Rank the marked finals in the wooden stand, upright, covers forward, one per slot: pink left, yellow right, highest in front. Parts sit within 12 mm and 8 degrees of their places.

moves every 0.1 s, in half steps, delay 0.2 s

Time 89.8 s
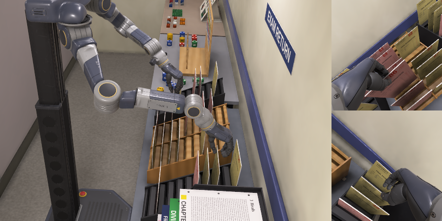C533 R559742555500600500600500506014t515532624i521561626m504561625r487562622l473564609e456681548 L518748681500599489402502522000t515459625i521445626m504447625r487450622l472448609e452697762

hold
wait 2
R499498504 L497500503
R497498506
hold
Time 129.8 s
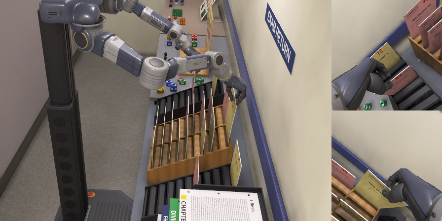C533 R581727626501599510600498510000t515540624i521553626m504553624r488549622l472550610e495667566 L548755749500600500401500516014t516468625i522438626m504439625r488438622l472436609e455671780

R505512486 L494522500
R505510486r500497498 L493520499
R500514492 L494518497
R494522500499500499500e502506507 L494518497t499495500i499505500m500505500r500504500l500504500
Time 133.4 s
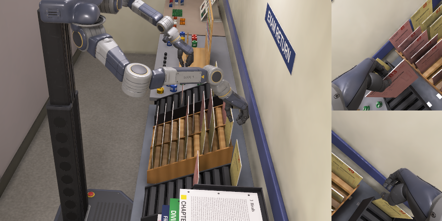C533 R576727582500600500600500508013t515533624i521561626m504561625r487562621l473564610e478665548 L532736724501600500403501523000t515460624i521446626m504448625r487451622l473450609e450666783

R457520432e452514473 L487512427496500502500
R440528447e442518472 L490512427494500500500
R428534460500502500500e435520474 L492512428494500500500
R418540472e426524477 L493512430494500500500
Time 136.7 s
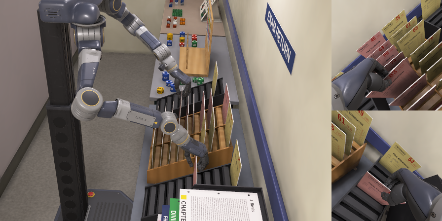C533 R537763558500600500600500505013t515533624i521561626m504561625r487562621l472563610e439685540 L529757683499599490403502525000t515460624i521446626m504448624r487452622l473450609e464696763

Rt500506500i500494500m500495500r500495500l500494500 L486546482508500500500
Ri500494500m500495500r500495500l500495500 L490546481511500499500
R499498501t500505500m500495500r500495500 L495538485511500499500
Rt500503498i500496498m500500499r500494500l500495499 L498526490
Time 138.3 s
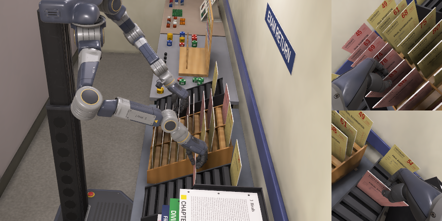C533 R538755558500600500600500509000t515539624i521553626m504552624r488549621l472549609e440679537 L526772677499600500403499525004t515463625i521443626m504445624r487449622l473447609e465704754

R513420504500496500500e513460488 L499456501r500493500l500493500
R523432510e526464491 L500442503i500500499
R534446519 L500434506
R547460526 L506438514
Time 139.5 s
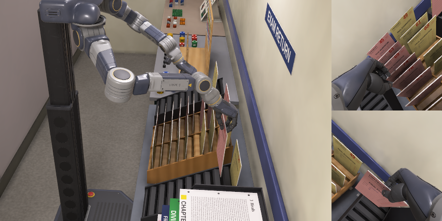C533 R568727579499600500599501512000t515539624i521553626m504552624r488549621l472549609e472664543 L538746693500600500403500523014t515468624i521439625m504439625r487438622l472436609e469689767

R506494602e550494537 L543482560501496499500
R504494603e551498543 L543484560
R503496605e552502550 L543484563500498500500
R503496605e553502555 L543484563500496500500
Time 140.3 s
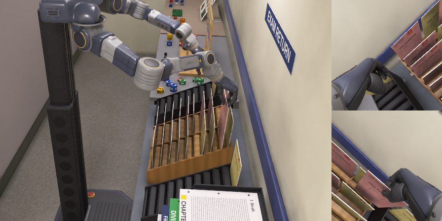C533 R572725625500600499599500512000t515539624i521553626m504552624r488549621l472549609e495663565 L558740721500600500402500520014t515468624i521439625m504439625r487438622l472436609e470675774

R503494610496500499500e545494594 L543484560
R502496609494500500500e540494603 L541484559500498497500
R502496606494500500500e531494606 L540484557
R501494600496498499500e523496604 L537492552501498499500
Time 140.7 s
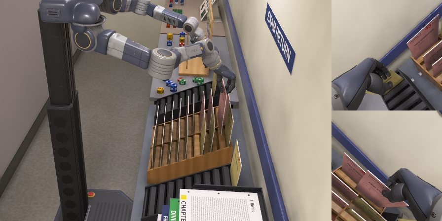C533 R573724649500600496599501512000t515539624i521553626m504552624r488549621l472549609e505662585 L568736735500600500402500518014t515468624i521439625m504439625r487438622l472436609e473671774

R502494591496498499500e512498597 L531498544
R501496574e508496587 L523504531500498500500
R499496555499500499500 L515510519
R499498534499500499500 L506512508
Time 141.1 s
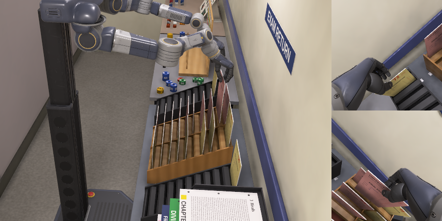C533 R574723672499600492599502513000t515539624i521553626m504552624r488549621l472549609e508660606 L577735747501600500401501516014t515468624i521439625m504439625r487438622l472436609e476670772

R500498518 L499510501
R496498507
L497500497
hold
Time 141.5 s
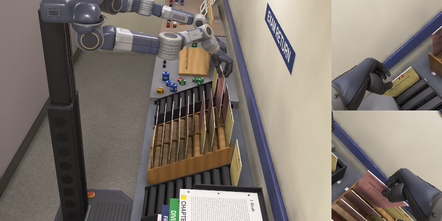C533 R575723679500600491599502513000t515539624i521553626m504552624r488549621l472549609e507660613 L578738749500600500401500516014t515468624i521439625m504439625r487438622l472436609e477672771

hold
hold
hold
R497498495 L496496496
R495498493 L495496493
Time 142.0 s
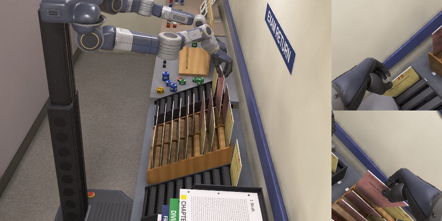C533 R575723679500600491599502513000t515539624i521553626m504552624r488549621l472549609e507660613 L578738749500600500401500516014t515468624i521439625m504439625r487438622l472436609e477672771

hold
hold
hold
hold
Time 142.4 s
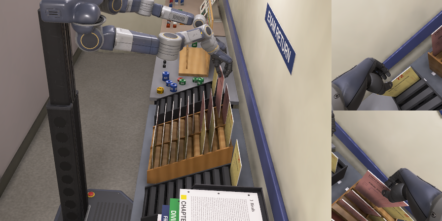C533 R575723679500600491599501513000t515539624i521553626m504552624r488549621l472549609e507660612 L578738748500600500401500516014t515468624i521439625m504439625r487438622l472436609e477672771

R494514497500504500500 L499504499
R493530496500506500500 L499512499500498500500
R491538498499504499500 L497520497
R493536499499504499500 L497524497
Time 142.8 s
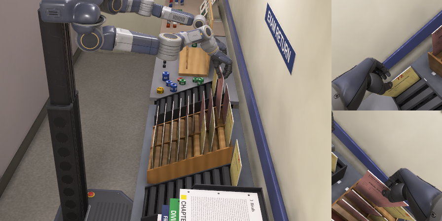C533 R574727678499600491599502510000t515539624i521553626m504552624r488549621l472549609e507662613 L578739748500600500401500515014t515468624i521439625m504439625r487438622l472436609e477673770

R497528503 L493524496
R505516507500500500500 L489522498
R506510508 L484522499
R506510508 L482522500
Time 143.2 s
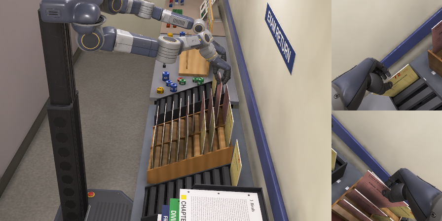C533 R574733680499599490600502509000t515539624i521553626m504552624r488549621l472549609e506665616 L578745748500600500401500515014t515468624i521439625m504439625r487438622l472436609e477676769

R500514503t500511497i499491497r500499500 L486518498
R493520496503500500500 L491516498t500495500i500503500m500505500r500505500l500504500
R488532487506500500500 L494512497t500494500i500504500r500506500l500505500
R483542480507500498500e499518475 L497506497t500494500i500504500m500506500r500506500l500505500
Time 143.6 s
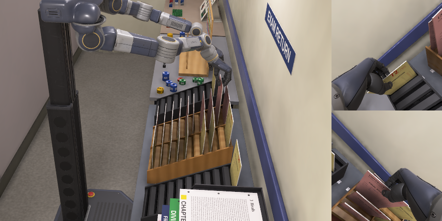C533 R575737681499600491600502509000t515539625i521553626m504552624r487549622l472549609e505668619 L575750749500600500401500515012t515467625i521439625m504440626r487439622l472437609e475679769

R483546477508500500500 Lt500495500i500504500m500506500r500506500l500505500e507494498
R487546478511500499500 Lt500495500i500504500m500505500r500506500l500505500
R493536481510500498500 Li500504500l500505500
R495526485507500501500 Lt500499499i500505500m501501499
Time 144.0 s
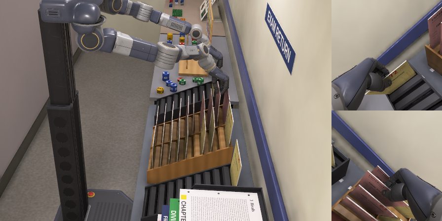C533 R573747677500600497600501509000t515539625i521553626m504552625r487550622l472549609e504672612 L575751749500600500401500515000t515461625i521444625m503447626r487447622l472444609e475678769

R497512492504500501500 Lt500494498i499501499m501503498r500503500l500504500
Lt501489496i499503498m501504498
Lt501485495i499503498m500504498
Li500505498r501503499
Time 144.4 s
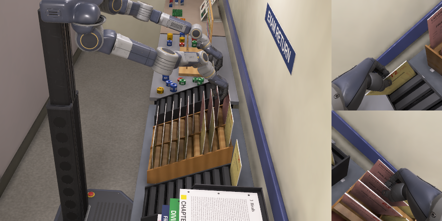C533 R572751675499600501600501509000t515539625i521553626m504552625r487550622l472549609e504675610 L575751749500600500401500515000t515460625i521445625m504448626r487450622l472449609e475678769

hold
hold
Rt500505498i500496498m500499500 L498490496
Rt499500500i500499500m500499500r500499500 L500480497500502500500
Rt500499500i500502500m500502500r500502500l500502500 L501462499500504500500
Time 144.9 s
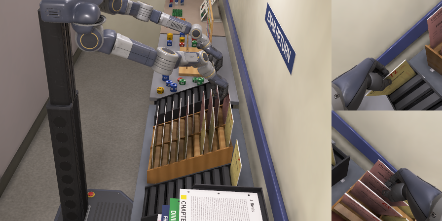C533 R572751675499600501600501509000t515539625i521553626m504552625r487550622l472549609e504675610 L575751749500600500401500515000t515459625i521445625m504448626r487451623l472450609e475678769

Rt500498500i500503500m500503500r500503500l500503500 L503446497500506500500
R497490497t500497500i500507501m500505500r500505500l500505500 L505428497501506499500
R497478497t500493499i500511499m500507500r500508500l499509500 L505416497500506500500e510460509
R498458496i500511500r500508499l500510500 L505412494500504500500e510454509
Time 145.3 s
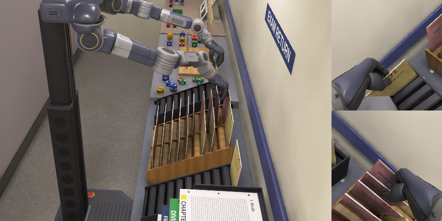C533 R572751675499600501600501509003t515536625i520554626m504555625r487552622l472552609e504675609 L577740748501600500402501520000t515459625i521445625m504448626r488451622l472450609e476674771

R498442493t500497499i500508499r500507500 L504414490500504500500e513456506
R499432486i500501499r500504500l501505500 L499420480
R498430472t500501500 L494426468
R499440453i501497499e506472454 L489430455
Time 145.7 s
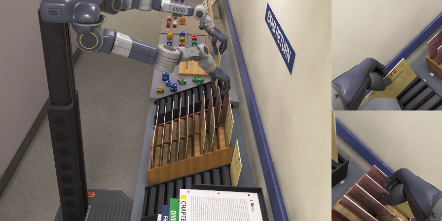C533 R573739674499600500600500509016t515531624i520564626m504561625r487561622l472563609e506669605 L578721747501600500403501522000t516459624i521444625m504448625r488452622l472450609e477664774

R501458433m500501501e500476441 L483432444
R499478414i500499500e492488428 L478432432
R500490401500502500500e484498424 L476430425
R501496394e477500421 L473436419
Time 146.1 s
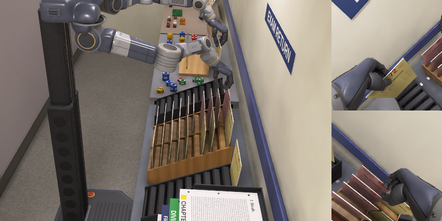C533 R573729660499600501600500509015t515532624i521561625m504561626r487562622l472564609e505664591 L575706735501600500403501522000t516459624i521444625m504448625r488452622l472450609e478655774

R500498392e473502425 L473444417e523460486
R500498392e469502429 L472456411e527464479
R500498395e467498432 L471468407e533470476
R500500395500502500500e464498438 L468482401e538478470
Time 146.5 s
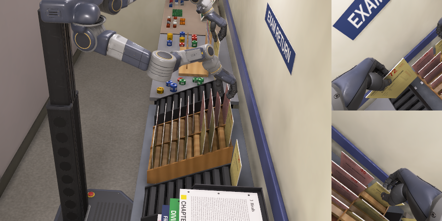C533 R574729637500600500600500508015t515532624i521561625m504562626r487562622l472564609e499664573 L570694716501600500402501522000t516459624i521444625m504448625r488452622l472450609e482646772

R501498394e461502444 L467490398e542482462
R501498394e460500448 L466496397e544486456
R501498394e462498453 L466500397e550490451
R501498394499502499500e464498460 L466504397e551494443
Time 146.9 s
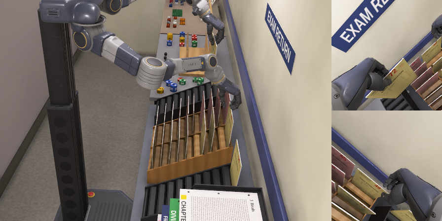C533 R575729613500600501600500507015t515532624i521561625m504562626r487562622l472564609e490664559 L563691694501600500403500522000t516459624i521444625m504448625r488452622l472450609e490641765

R500498395e464500465 L466506397e549496436
R500496395e466500469 L466508397t500489496i499507498m500503499r500502499e548494428
R500496395500502500500e467504473 L466508397
R501498397e475504480 L467510398
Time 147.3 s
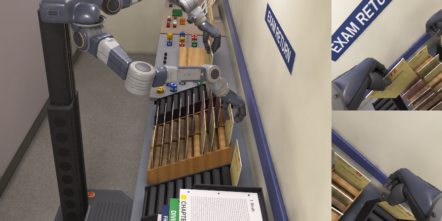C533 R576729590500600500600500506015t515532624i521561625m504562626r487562622l472564609e481664550 L556693671500600500403500522000t516459624i521444625m504448626r488452622l472450609e501640751

R500500398e476506484 L466514400
R499504405e484510491 L469516403
R500510416 L471518407
R498514436 L474522418503500500500
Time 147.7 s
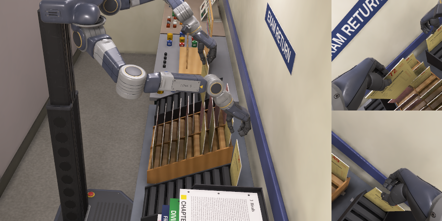C533 R577729566500600500600500506015t515532624i521561625m504562626r487562622l472564609e475665545 L550696648500600500403500522000t516459624i521444626m503448626r487452622l472450609e510640732

R499516456 L481530432504500498500
R499514477499502501500 L484542448504500498500
R498512493 L489556464503500500500e504524447
R499506501499500499500 L492572479503500500500e502530462
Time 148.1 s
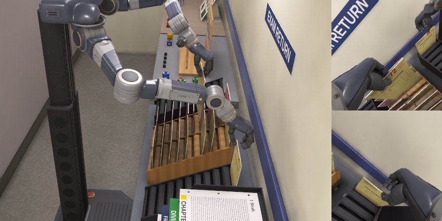C533 R577733555499600500600501505015t515532624i521561625m504562626r487562622l472564609e474668546 L545703631501600503402500522000t516459624i521444626m503448626r487452622l472450609e514644715

Re504504504 L495582490504500498500e501540469
L496586496506500500500e498546472
L494586495506500500500e496548475
L496574496e496540475
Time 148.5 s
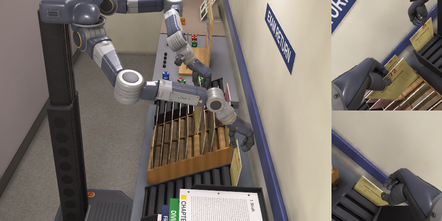C533 R577734555500600500600500505015t515532624i521561625m504562626r487562622l472564609e474669546 L545721628500600507402499522000t516459624i521444626m503448626r487452622l472450609e514652708

L496556499501500499500
L496536502
L497520503
L497508503500500500500
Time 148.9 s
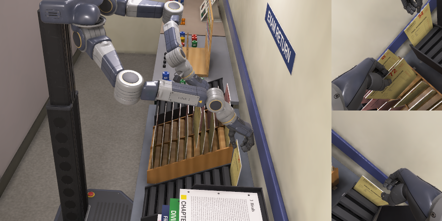C533 R577734555500600500600500505015t515532624i521561625m504562626r487562622l472564609e474669546 L544735627501600509402499522000t516459624i521444626m503448626r487452622l472450609e513659704

hold
hold
hold
L497498503t499489496i500507497m501502499r500501499
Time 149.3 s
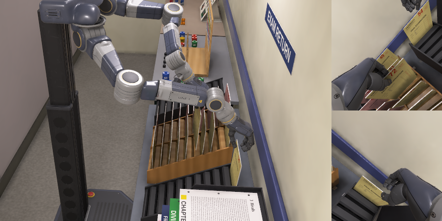C533 R577734555500600500600500505015t515532624i521561625m504562626r487562622l472564609e474669546 L544736627501600509402499522000t516459624i521444626m503448626r487452622l472450609e513660704

R496496504 L497498506
R496496507
L497498506
hold
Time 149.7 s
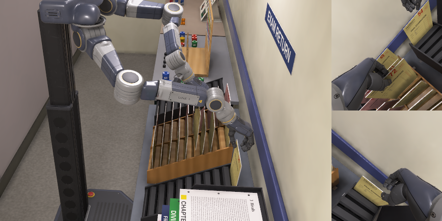C533 R577734555500600500600500505015t515532624i521561625m504562626r487562622l472564609e474669546 L544736627501600509402499522000t515459624i521445625m504448626r487452622l472450609e513660704

hold
R497498503
R497500503 L497504503500502500500
R499504504 L493518505500506500500
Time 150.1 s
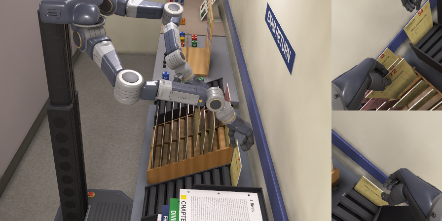C533 R577734555500600500600500505015t515532624i521561625m504562626r487562622l472564609e474669546 L544736627501600509402499522000t515459624i521445625m504448626r487452622l472450609e513660704

R502512504 L490532505500508500500
R500520503 L489538503500508500500e497516495
R497524503 L493534499500506500500
R492524503 L498524493
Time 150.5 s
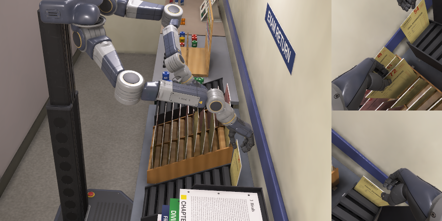C533 R578737556500600500600500505015t515532624i521561625m504562626r487562622l472564609e475671547 L543742628501600510404498527000t515459624i521445625m504448626r487452622l472450609e512663705

R487522502 L502516491
R485522502 L504510490
R485520502e497506500 L505510491
R488518505 L501516499499500499500
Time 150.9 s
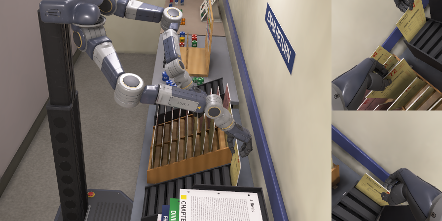C533 R576743556500600500600500505015t515532624i521561625m504562626r487562622l472564609e473674547 L544747625501600510404498528000t515459624i521445625m504448626r487452622l472450609e511666702

R493516505t500504500i500495500m500494499r500495500l500496500 L493524507496500499500
R496510504 L491534516494500500500
R497502503t500504500i500495500m500494500r500495500l500496500 L488544522494500500500e495522514
Rt500504500i500495500m500495500r500495500l500496500 L491548525492500500500e494524519
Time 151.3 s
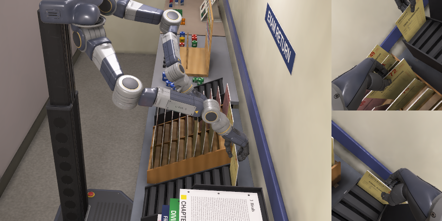C533 R574747556500600500600500505008t515534624i521558626m504557625r487558622l472561609e473675547 L543752626501600507404499528000t515459624i521445625m504448626r487452622l472450609e511669703

Rt500504500i500495500m500495500r500495500l500496500 L494544522489500501500e493528523
Rt500504500i500495500r500495500l500496500 L498534517490500499500
Rt500501500i500498499m501500500r500495500l500494500 L499524513493500499500
Rt501505498i500497498m501500499r500495500l500493500
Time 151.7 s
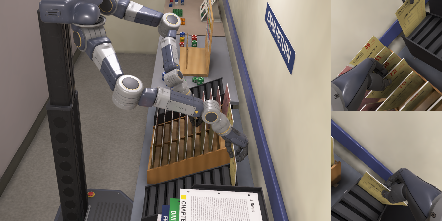C533 R574747556500600500600500505000t515538625i521553626m503552625r487552622l472556609e473675547 L543762630501600501404501528000t515459624i521445625m504448626r487452622l472450609e509675707

Rt501510496i500495497m500498498
Rt501511496i500494498r501498499 L497498503
Rr501498499
R497496503500498500500 Lt499493498i500505499m500502500
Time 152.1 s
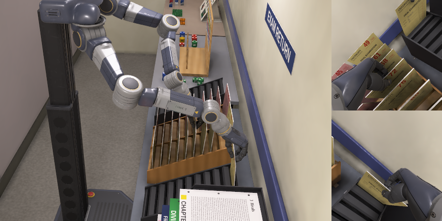C533 R575747556500600500600500505000t515539624i521553625m504552624r487549622l472549609e473675547 L543764630501600499404501528000t515459624i521445625m504448626r487452622l472450609e509676708

R497490503 Lt500498500i500501500m500501500r500501500
R499482504500496500500 Lt500501500i500499500m500499500r500499500l500499500
R500468503500496500500 Lt500502500i500497500m500497500r500497500l500497500
R503454503500494500500 L499496501t500503499i500496499m500496499r500496500l500496500
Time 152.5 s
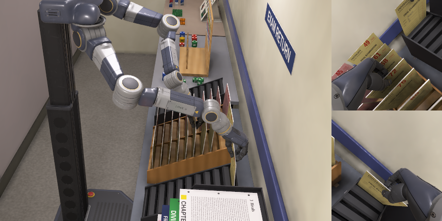C533 R575745556500600500600500507000t516539624i522553626m504552624r488548622l472549609e473675547 L543764631501600499404501528000t516460625i521444626m504448626r487452622l472450609e509676709

R504440501500494500500 L499488501t500506500i500495500m500493500r500493500l500493500
R506428503500494500500e508464494 L497474503t500506500i500495500m500493500r500489500l500491500
R506422503e511460494 L497454503i500499500m500495500
R504422504500496500500e510462495 L499438507l500494500
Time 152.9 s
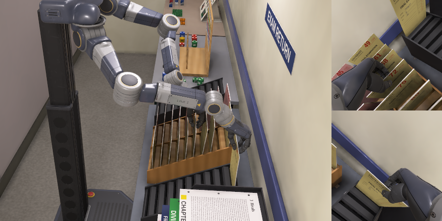C533 R576733556500600500599500511000t516539624i522553626m504551624r488548622l472549609e473669545 L543761630501600499404501528011t516466625i521438625m504441626r487444621l472442609e509674709

R503432508 L500428518i500501500
R501446514 L502428534t500505500i500496500m500495500r501495500l500493500e511454539
R493464529t500510497i499493497 L502440555t499513500i500487500m500487500r501487500l499487500e506456556
R485476540 L501456576500498500500t499521500i500479500m500482500r500480500l499482501e498466568
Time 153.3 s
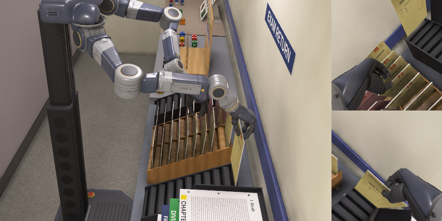C533 R577718557500600500599500513000t516539624i522553626m504551624r488548622l472549609e474662544 L543746634501600499404502528016t516468625i521438625m504437626r487437622l472435609e512666716

R479490554 L502472593500496500500t500518500i500482500m500484500r500484500l500483500e489472584
R475500567 L503482605500496503500m500489500r500489500l501489499e480476592
R476506575 L503486610500496503500e471478592
R476508581 L503486610500496500500r500498500e464474591
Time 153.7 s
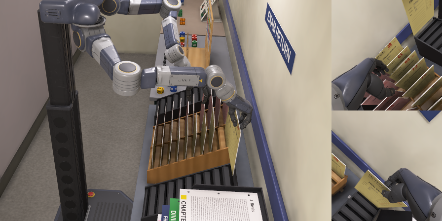C533 R574716568500600500599500513000t515539624i521553625m504551624r488548622l472549609e473659542 L544739654501600499403501526057t515489625i521417625m504418626r488417622l472415609e509659735

R482508583 L503486607500496500500e459470584
R488506583503500500500 L505486609501496501500e455468578
R492508581 L505486609501496501500e448468577
R496510580506500500500 L502488609500496500500e444464568
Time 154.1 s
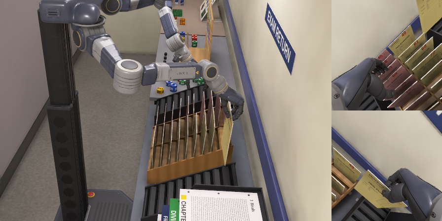C533 R570718586500600501599500513000t515539624i521553625m504551624r488548622l472549609e475658544 L545736678501600499403501523060t515491625i521416625m504416626r488415622l472413609e500653754

R500508578507500498500 L503488607500496500500e442460561
R501508576506500500500 L503486607501496501500e443456551
R500508575506500500500 L503486607501494501500e446454543
R501508574508500500500 L503486607e448452531
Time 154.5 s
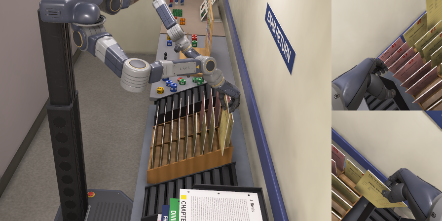C533 R570720603500600505599499513000t515539624i521553625m504551624r488548622l472549609e482660549 L546733702500600500402500520060t515491625i521416625m504416626r488415622l472413609e486644769

R501508568 L504486606500496500500e453450522
R500506559506500500500 L504486598500496500500e460452515
R501502549 L503488581e465470515
R499504537504500498500 L501492562500498500500e471494514
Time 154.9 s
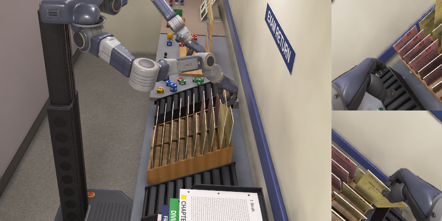C533 R571722619500600510599499513000t515539624i521553625m504551624r488548622l472549609e488662556 L548730726500600500401500517060t515491625i521416625m504415626r488415622l472413609e475633775

R498502523 L501494541e479500511
R498502511 L500496521e489502506
R497500503t499509497m501498500 L498496509e499502501
Le504502498
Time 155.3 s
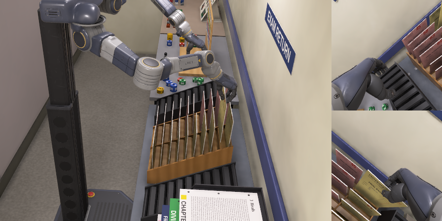C533 R571723625501599511599498513000t515539624i521553625m504551624r488548622l472549609e490663559 L548729736500600499401500516060t515491625i521416625m504415626r488415622l472413609e469632777

hold
L497500497
hold
hold
R497498497 L497500495
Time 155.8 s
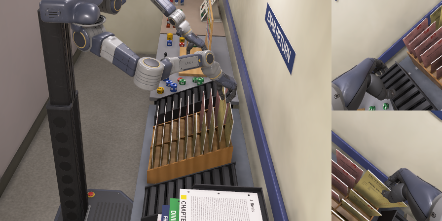C533 R571723625501599511599498513000t515539624i521553625m504551625r488548622l472549609e490663559 L548729736500600500401500516060t515491625i521416625m504415626r488415622l472413609e469633777

R498498496 L495500493
hold
hold
hold
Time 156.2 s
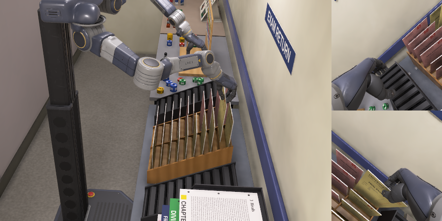C533 R571723625501599511599498513000t515539624i521553625m504551625r488548622l472549609e490663559 L548730736500600500401500516060t515491625i521416625m504415626r488415622l472413609e469633778

R496516502499502501500
R496532504497502500500
R497538506497502500500
R499538501497502500500
